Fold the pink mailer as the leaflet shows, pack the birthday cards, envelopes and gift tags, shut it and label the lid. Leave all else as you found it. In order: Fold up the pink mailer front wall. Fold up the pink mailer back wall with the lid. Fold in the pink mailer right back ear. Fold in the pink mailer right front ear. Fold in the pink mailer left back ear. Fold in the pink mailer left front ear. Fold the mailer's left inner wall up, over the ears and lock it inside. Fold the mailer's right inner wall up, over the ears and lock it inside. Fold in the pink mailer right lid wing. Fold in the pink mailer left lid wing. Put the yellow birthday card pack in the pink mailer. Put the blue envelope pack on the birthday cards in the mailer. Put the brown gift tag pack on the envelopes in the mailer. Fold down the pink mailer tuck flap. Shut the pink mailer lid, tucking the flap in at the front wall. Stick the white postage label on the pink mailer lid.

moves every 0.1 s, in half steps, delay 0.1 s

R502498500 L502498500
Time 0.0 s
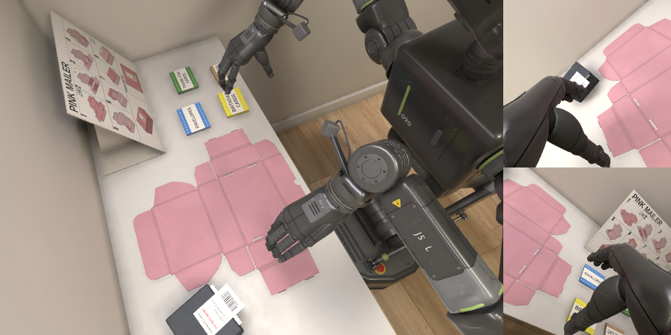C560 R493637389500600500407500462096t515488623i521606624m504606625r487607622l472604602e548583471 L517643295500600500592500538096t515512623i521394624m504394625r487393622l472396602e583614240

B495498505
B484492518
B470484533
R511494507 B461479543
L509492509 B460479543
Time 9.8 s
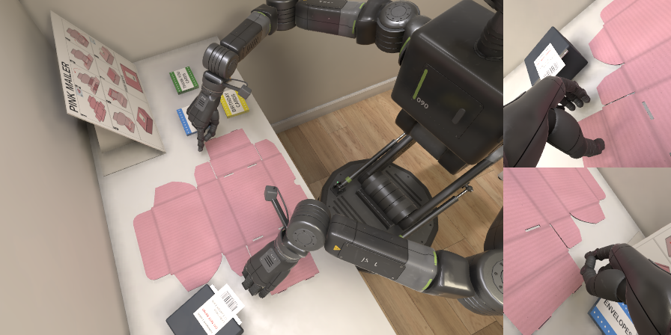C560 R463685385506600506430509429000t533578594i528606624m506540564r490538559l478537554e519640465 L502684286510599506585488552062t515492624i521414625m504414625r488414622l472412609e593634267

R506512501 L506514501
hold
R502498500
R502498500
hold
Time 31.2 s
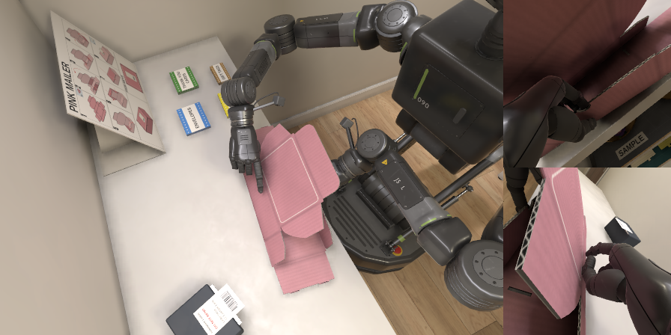C560 R493684349502597474509474404000t533578594i529609621m506540564r490538559l478537554e518654455 L529686335481598492595521524000t516459624i521447625m505446624r488447621l472447609e590633270

R458490531494500499500t500499501 L496508496506498487500
R445492540 L495506493508498483500
R442496544496502502500e504492517 L495506493508498481500
R442502549498504502500e506492517 L493508493509500479500
R441510555500506500500t500499501e506496515 L493508493509500477500
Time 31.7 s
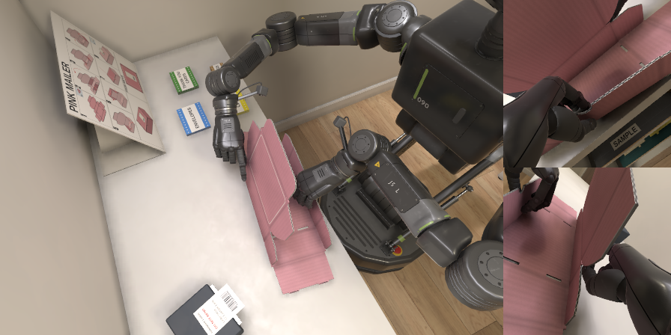C560 R481683359502595470508470405000t533578594i529609621m506540564r490538559l478537554e519654458 L528686334494600498597506524000t515459624i520447625m504447624r488447621l473448609e590632270

R441518559502508500500e506496515 L495508493511498477500
R442522564504508500500 L495508493511498479500
R450524567504510500500 L497508494508500485500
R458522567502510500500t500501499
R475512543 L502508496500498496500
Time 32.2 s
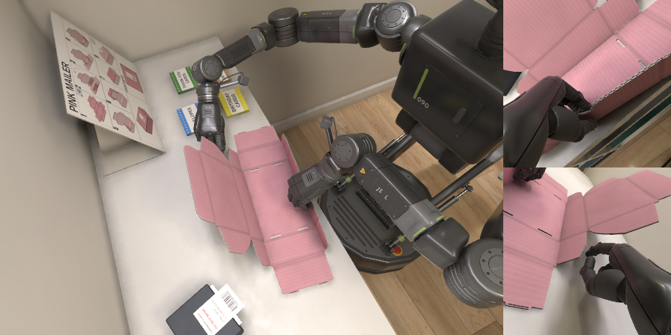C560 R466689376500596472501472404000t533577595i529609621m506540564r490538559l478537554e521653462 L527686334512599505596487524000t516460624i520447624m504447623r488448621l473448609e589631270

hold
R502498500
hold
hold
L504500496498498500500
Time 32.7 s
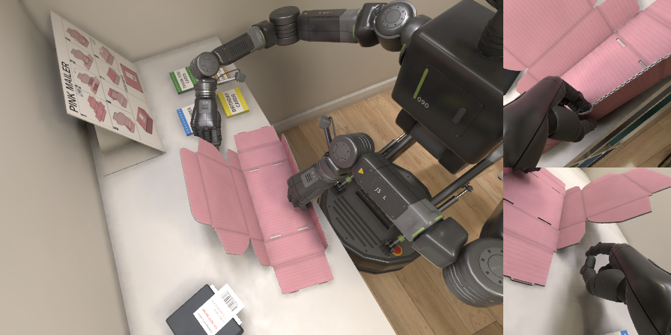C560 R464690380499596472499472404000t533578594i529609621m506540564r490538559l478537554e522653464 L527686334513599506596486524000t516460624i520447624m504447623r488447621l473448609e589631271

R500498498 L504494496496496500500
L504492496496490500500
L504492498498486502500
L502494498500482502500
L502500498500484500500
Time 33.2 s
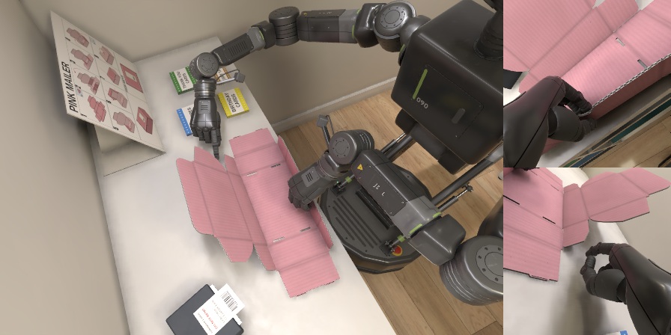C560 R464690380499596472499472404000t533578594i529609621m506540564r490538559l478537554e522653464 L527685333513599504594486532000t516459624i520447625m504446624r488447621l473448609e588630271

L502508498500490500500e493498507
L502514500500496500500
L502510500500498500500
hold
hold
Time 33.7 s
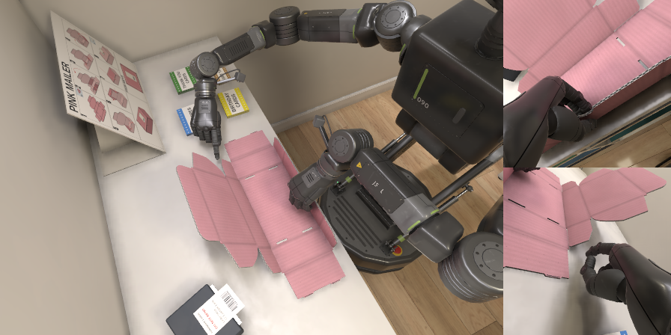C560 R464690380499596472499472404000t533578594i529609621m506540564r490538559l478537554e522653464 L527686333512599506592487538000t515459624i520447625m504447624r488447621l473448609e587630272

R519500474504506500500
R538500452508512501500
R549488458514514500500
R551472478520514498500i500500501
R553460492529516497500i500501500
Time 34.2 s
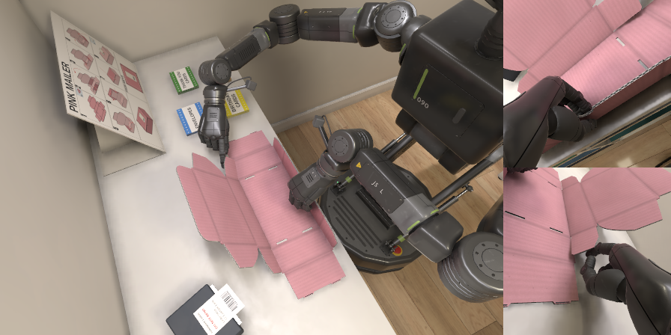C560 R471689373498598480491480402000t533578594i529609621m506540564r490538559l478537554e522652464 L527686333512599506592487538000t515459624i520447625m504447623r488447621l473448609e587630273

R553456498533516496500i500501500
R555454492535516494500
R555456480533516494500e476470467
R553464464527516493500
R546472449521514494500
